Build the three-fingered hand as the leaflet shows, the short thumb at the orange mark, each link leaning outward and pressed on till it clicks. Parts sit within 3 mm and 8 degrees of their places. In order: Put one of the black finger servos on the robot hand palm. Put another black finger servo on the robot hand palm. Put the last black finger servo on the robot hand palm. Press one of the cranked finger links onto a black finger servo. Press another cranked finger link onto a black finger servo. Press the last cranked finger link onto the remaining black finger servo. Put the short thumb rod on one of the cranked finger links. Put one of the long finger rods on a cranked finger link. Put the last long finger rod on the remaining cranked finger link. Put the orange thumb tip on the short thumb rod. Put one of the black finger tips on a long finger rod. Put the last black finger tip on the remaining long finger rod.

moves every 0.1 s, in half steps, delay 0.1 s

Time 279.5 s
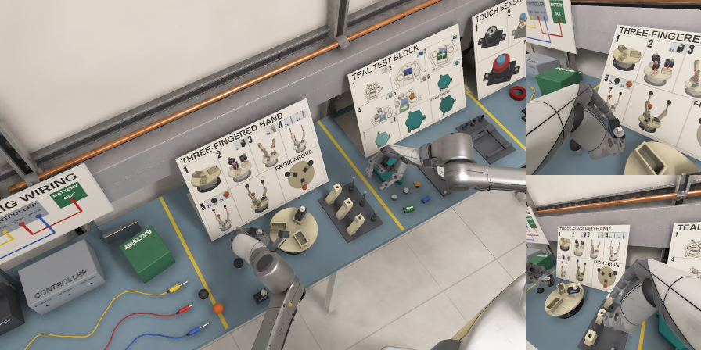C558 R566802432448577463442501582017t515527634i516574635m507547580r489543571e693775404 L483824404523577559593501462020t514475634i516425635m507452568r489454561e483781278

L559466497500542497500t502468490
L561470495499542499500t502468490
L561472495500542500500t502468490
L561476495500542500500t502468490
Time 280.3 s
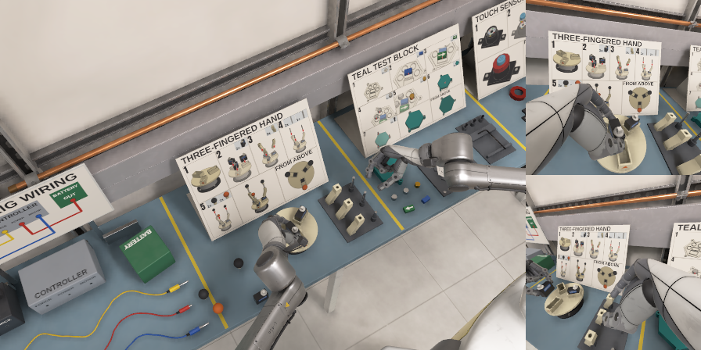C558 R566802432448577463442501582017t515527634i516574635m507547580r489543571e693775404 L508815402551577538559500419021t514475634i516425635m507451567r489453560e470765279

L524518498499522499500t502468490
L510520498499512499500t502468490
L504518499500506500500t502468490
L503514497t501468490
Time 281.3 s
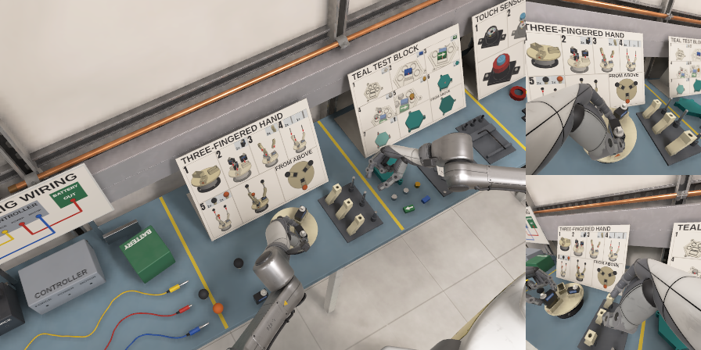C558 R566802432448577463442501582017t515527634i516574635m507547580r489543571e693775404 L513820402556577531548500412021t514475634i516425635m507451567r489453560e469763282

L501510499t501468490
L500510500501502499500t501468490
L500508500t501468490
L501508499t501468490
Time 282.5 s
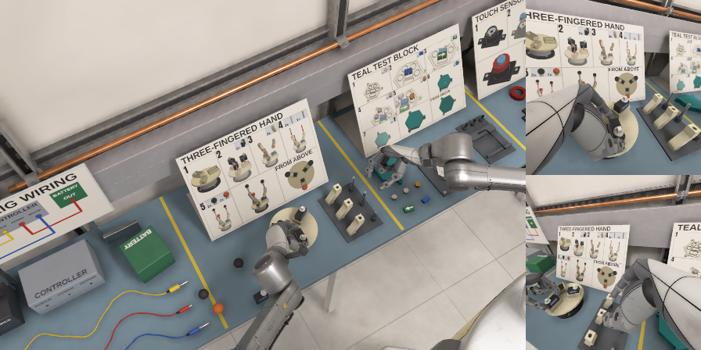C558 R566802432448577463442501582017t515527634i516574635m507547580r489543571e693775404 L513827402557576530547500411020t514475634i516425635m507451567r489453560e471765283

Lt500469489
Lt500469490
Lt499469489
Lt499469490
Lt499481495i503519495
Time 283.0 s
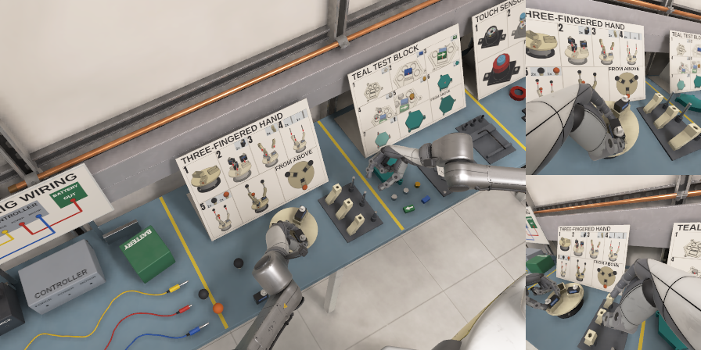C558 R567802432448577463442501582017t515527634i516574635m507547580r489543571e693775404 L513828402557576530547500411021t514475634i516426635m507451567r489453560e471766283

Lt500496500i501503500
L501500499t500501500i500499500
hold
L500496497i499499500
L494490494t500500499i500499500
L486482489t500503500i500496500
L472470483t499507500i501492500m500501505r500502504
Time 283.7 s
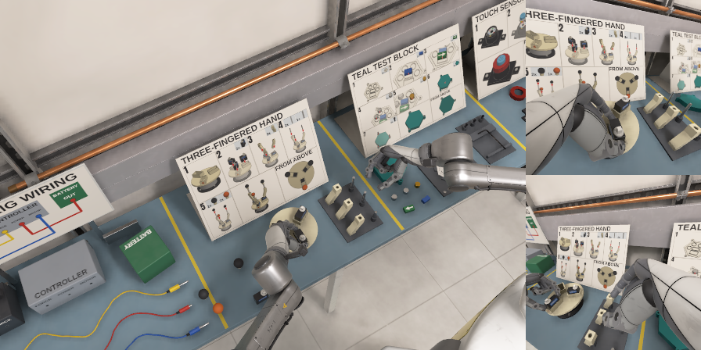C558 R566802432448577463442501582017t515527634i516574635m507547580r489543571e693775404 L512827402557576530547500412024t514478634i515423636m507451567r489453560e471766282

L464462479500504500500t499505500i500494500m500501506r500501505
L464466479499516501500m500500506r500501506
L467476482499528501500t500499500m500500507r500501506
L469482483497536503500m500500506r500501505
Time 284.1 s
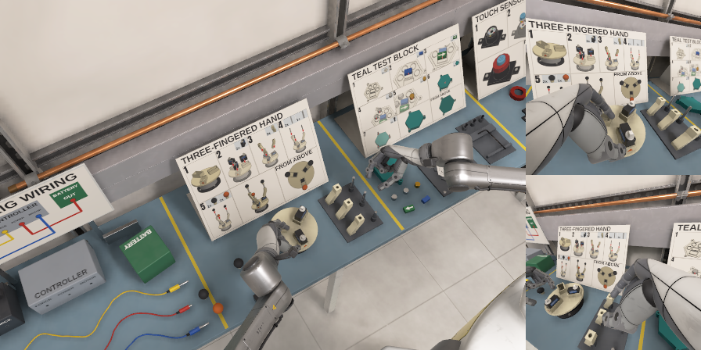C558 R566802432448577463442500582017t515527634i516574635m507547580r489543571e693775404 L506821398558577528543500410033t513483634i516416635m507452573r489454565e465756280

L467488482499538504500m500501505r500502504
L466492481499538504500r500501503
L467496479499540504500
L467498479499540504500
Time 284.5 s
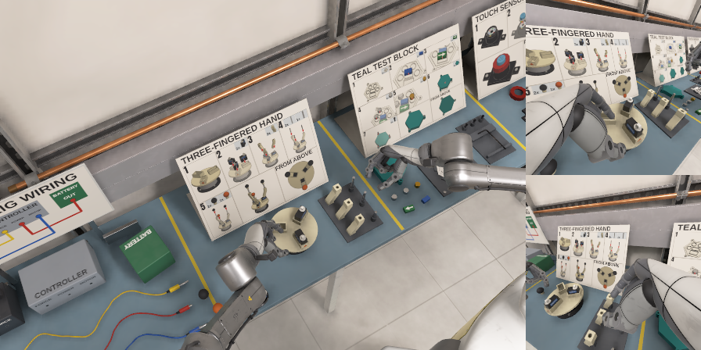C558 R566802432448577463442501582017t515527634i516574635m507547580r489543571e693775404 L500819395561578512519500402031t513482634i516416635m507453580r489456571e459734291

L470500479499540504500
L471502478497540506500
L471504478499540507500
L474506478500540506500e518496551
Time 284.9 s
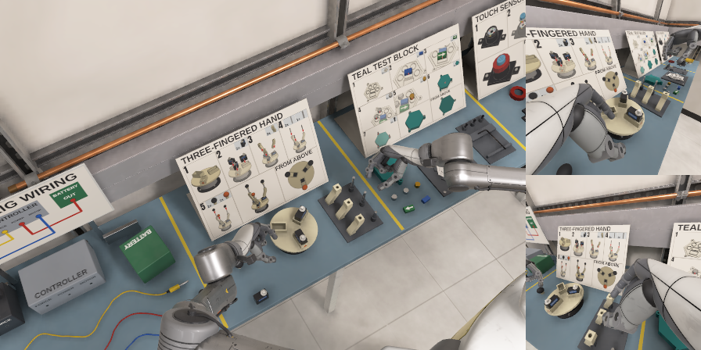C558 R566802432448577463442501582017t515527634i516574635m507547580r489543571e693775404 L493819390560580496492501400031t513482634i516416635m507453580r489456571e460720305

L474510478501540504500e517514539
L476510476500540503500e516530535
L477512475499540504500e516536530
L479512476500540506500e517536528
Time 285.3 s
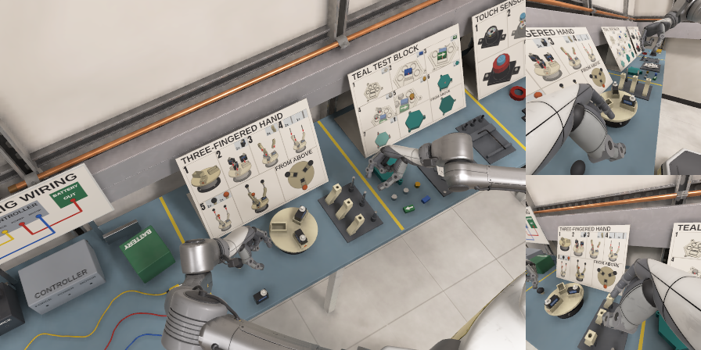C558 R566802432448577463442501582017t515527634i516574635m507547580r489543571e693775404 L487822384553582479462501408031t513482634i516416635m507453580r489456571e463722313

L481512476501540504500e519542527
L483514475501540504500e519548527
L483518475501540504500e523548522
L486520475503540503500e524554527
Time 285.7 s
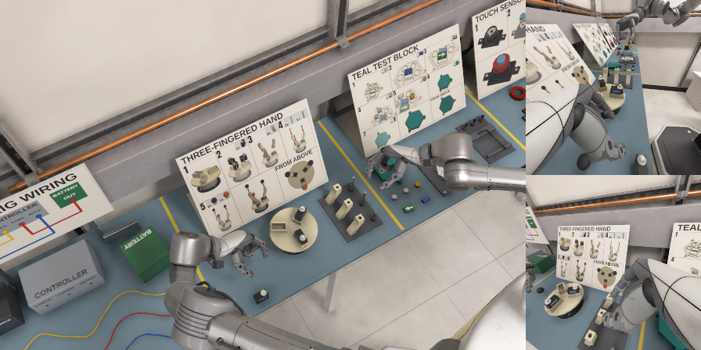C558 R566802432448577463442501582017t515527634i516574635m507547580r489543571e693775404 L483824380544584468440500420031t513482634i516416635m507453580r489456571e465728316

L488518475503538503500e524550524
L495520476503534503500e523544520
L500518480501528501500
L503516483501524501500
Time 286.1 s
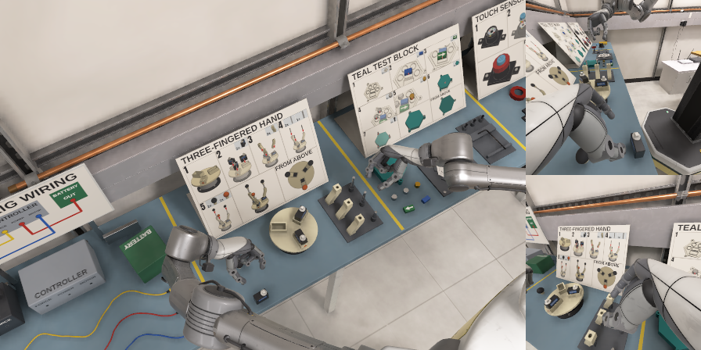C558 R566802432448577463442501582017t515527634i516574635m507547580r489543571e693775404 L479829375532586460422501438031t513482634i516416635m507453580r489456571e469736319

L505512486501518501500
L507514487501510501500
L508512489500504500500
L506506491
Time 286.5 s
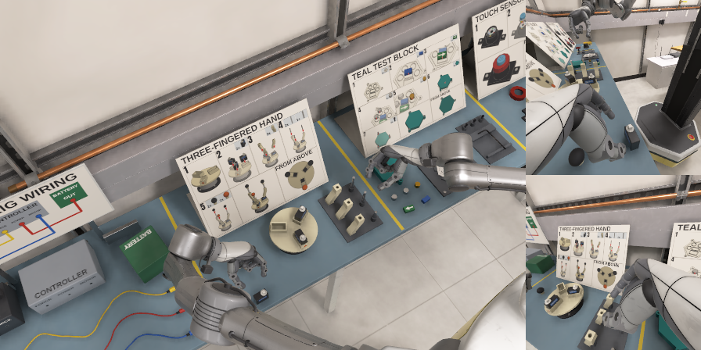C558 R566802432448577463442501582017t515527634i516574635m507547580r489543571e693775404 L480832372527586457414501448031t513482634i516416635m507453580r489456571e471739321

hold
hold
L506506491500502503500
L510516484
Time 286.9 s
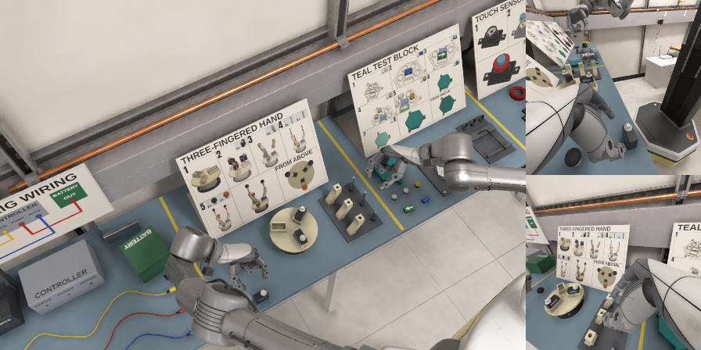C558 R566802432448577463442501582017t515527634i516574635m507547580r489543571e693775404 L480834371526586457414500449031t513482634i516416635m507453580r489456571e471740321

L514524477
L517528474501500501500
L515526476
L511522480
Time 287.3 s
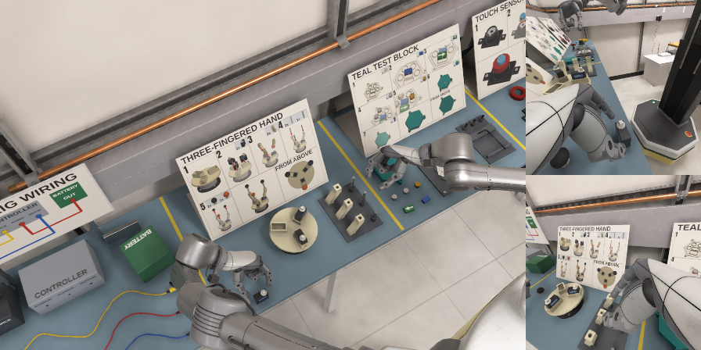C558 R566802432448577463442501582017t515527634i516574635m507547580r489543571e693775404 L483839367525587457413499450031t513482634i516416635m507453580r489456571e470741319

L508516486
L506510491
hold
hold
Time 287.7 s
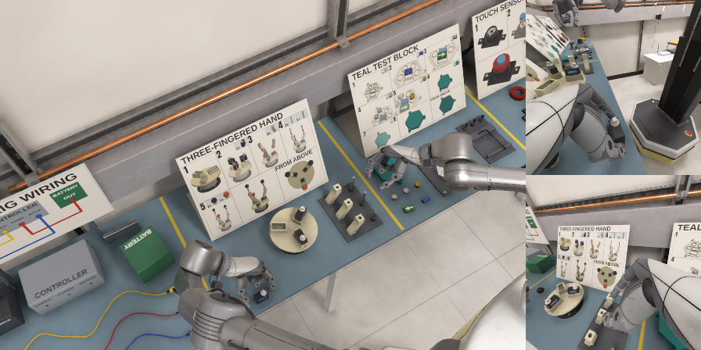C558 R566802432448577463442501582017t515527634i516574635m507547580r489543571e693775404 L484842365525587457414499450031t513482634i516416635m507453580r489456571e470742318

hold
Lt500498500i500504500
Lt501496500i501505500
Li501505500
Lt500496500i500506500
Li500505500
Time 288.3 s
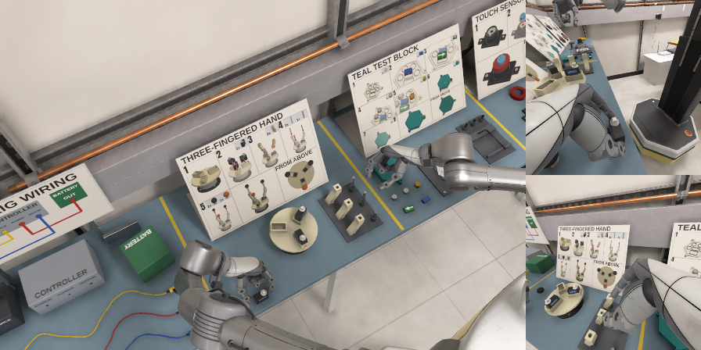C558 R566802432448577463442501582017t515527634i516574635m507547580r489543571e693775404 L484842365525587457414499450026t514479634i516420636m507453580r489456571e470742318

Lt501497500i500505500
Lt499500500i500502500
Lt501488498i502512497m500500499r500500498
Lt502477494i503523493m500500497r500500497
Lt503469490i504530489m500500496r500500497
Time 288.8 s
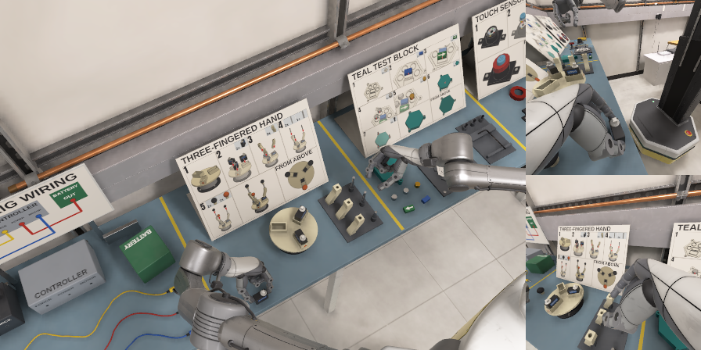C558 R566802432448577463442501582017t515527634i516574635m507547580r489543571e693775404 L484842365525587457414499450022t514477634i517424636m507453580r489456571e470742318

L501494496t503470491r500500497
L501484496t503469490i505530489m500500497r500500497
L501472499500498500500t502470491m500500497r500500497
L503464500500494500500t502470490i504530489m500500497r500500497
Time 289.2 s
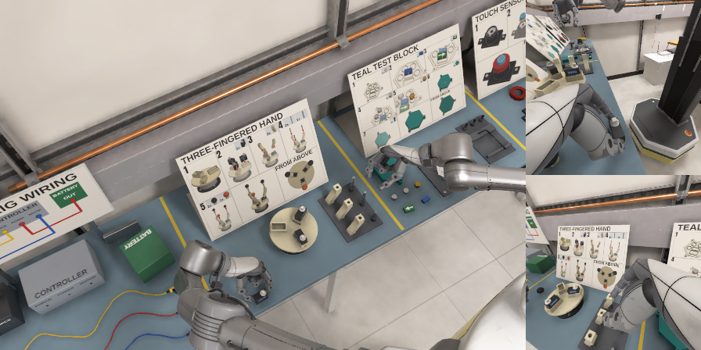C558 R566802432448577463442501582017t515527634i516574635m507547580r489543571e693775404 L484840365524587457414499450020t514475634i519425635m507453575r489456566e469740317

L501462501500484500500t503470491m500500497r500499497
L501466504501472499500t503470491m500500497r500499497
L502472510501464499500t503470490m500500497r500499497
L503476511500460500500t503469490m500500497
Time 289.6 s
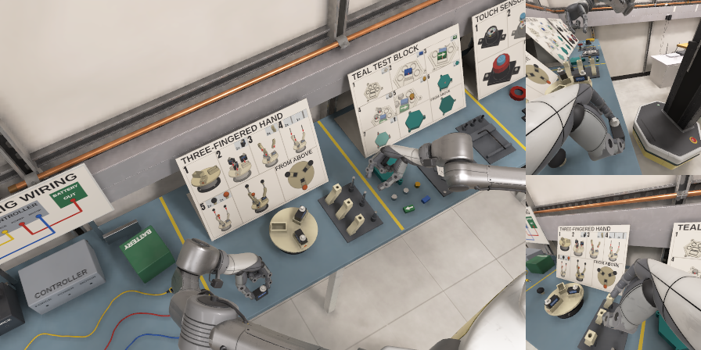C558 R566802432448577463442501582017t515527634i516574635m507547580r489543571e693775404 L484834366529587460419499441020t514475634i516426635m507453571r489455563e465734313

L504478516500458500500t503469490m500499498r500499498
L506478517501460499500t503469490
L506480517501460499500t503469490m500499499r500499499
L507480518501460499500t503469490m500499499
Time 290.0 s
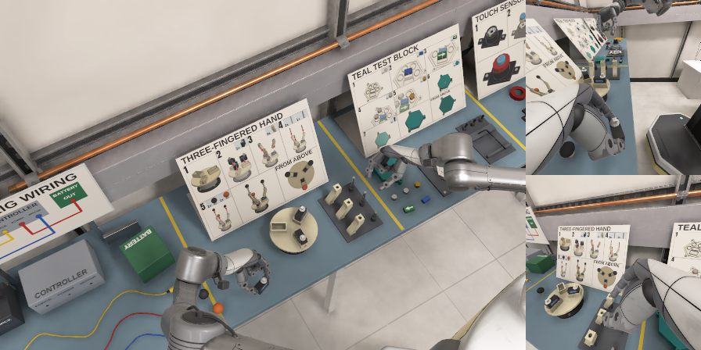C558 R566802432448577463442501582017t515527634i516574635m507547580r489543571e693775404 L485830370539587469439499421020t514475634i516426635m507452568r489454561e461730305

L507482518501460501500t503469490
L507482521501460501500t502469490
L507482521501458499500t502469490
L509484520501458499500t502469490
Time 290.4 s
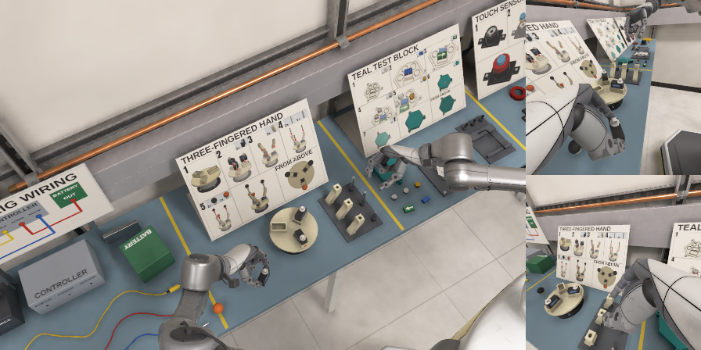C558 R566802432448577463442501582017t515527634i516574635m507547580r489543571e693775404 L487826375546587481463499407021t514475634i516426635m507451568r489454560e459727297

L509486520501460501500t502469490
L509484520501460501500t502469490
L510484521503460500500t502469490
L509486520501460499500t502469490
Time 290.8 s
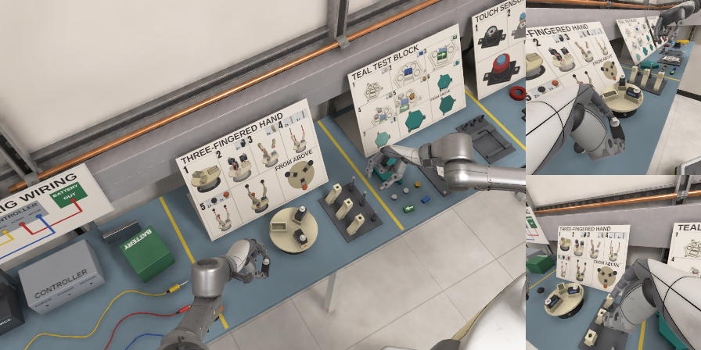C558 R566802432448577463442501582017t515527634i516574635m507547580r489543571e693775404 L488823380549587495491499400021t514475634i516426635m507451568r489454560e457726290

L510486521500460500500t502469490
L510486521501460501500t502469490
L512486522501460501500t502469490
L512488522501460501500t502469490
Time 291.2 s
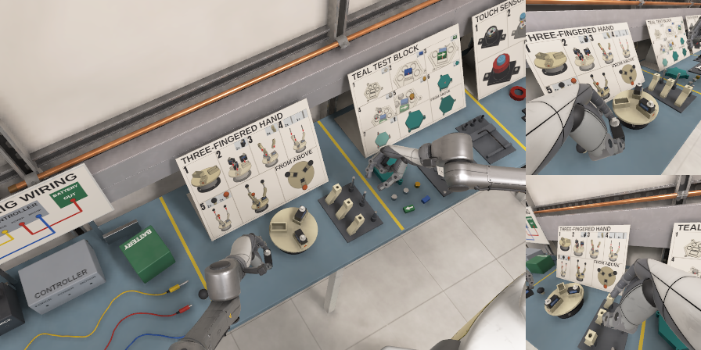C558 R566802432448577463442501582017t515527634i516574635m507547580r489543571e693775404 L490820385549587510520500402021t514475634i516426635m507451568r489454560e457729284

L512488522501460501500t502469490
L513490524501460501500t502469490
L513490524503460500500t502469490
L513490524503460500500t501469490
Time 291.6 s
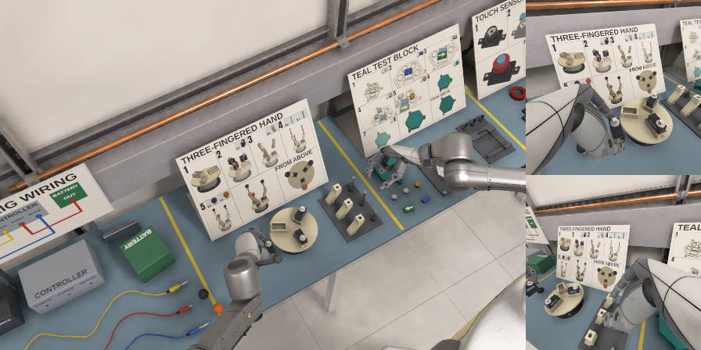C558 R566802432448577463442501582017t515527634i516574635m507547580r489543571e693775404 L492818391543587525550500413021t514475634i516426635m507451568r489454560e459737281

L514490522500460500500t501469490
L514490525500460500500t501469490
L514492525500460500500t501469490
L514492525501460501500t501469490e517536542
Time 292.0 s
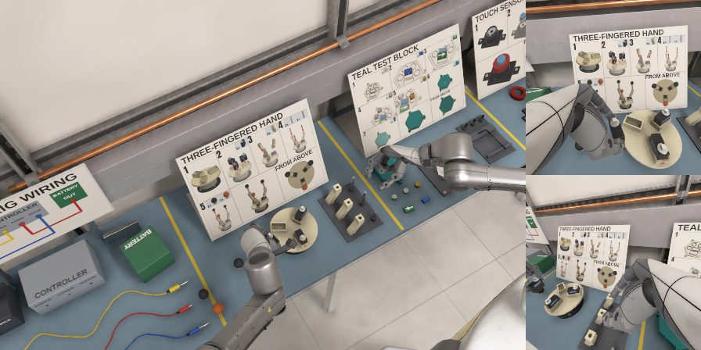C558 R566802432448577463442501582017t515527634i516574635m507547580r489543571e693775404 L493816397535587536572500431021t514475634i516426635m507451568r489454560e461745285

L514494525500460503500t501469490e520534551
L514492528501460501500t501469490e525536555
L516494530500460500500t501469490e528538558
L514496528500460500500t501469490e532538562
